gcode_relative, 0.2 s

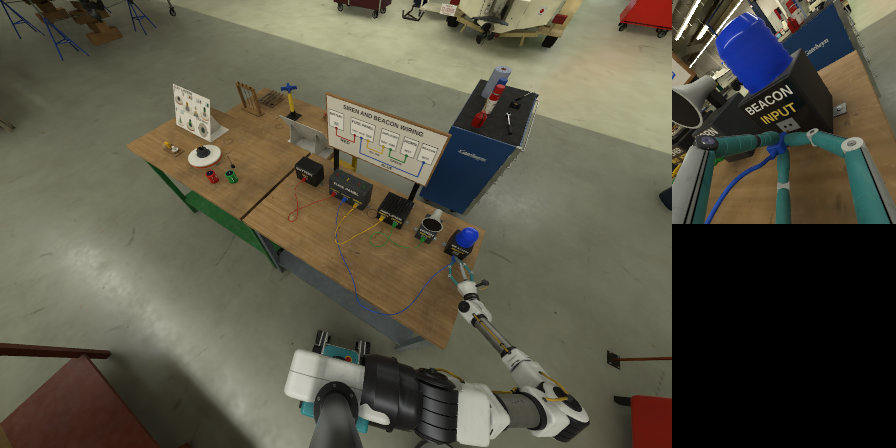R 628 -487 52, 96 14 -25, -18 -40 -90, 9, tips 0 -12 198, 7 3 197, -11 6 199. Base. Camera 42 3 1124, 52 13 -84, 22 -97 -1

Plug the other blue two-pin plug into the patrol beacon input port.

G91 G1 X1.6 Y-2.6 Z0.3 A-1.5 B-0.4 C-0.7 S0.0
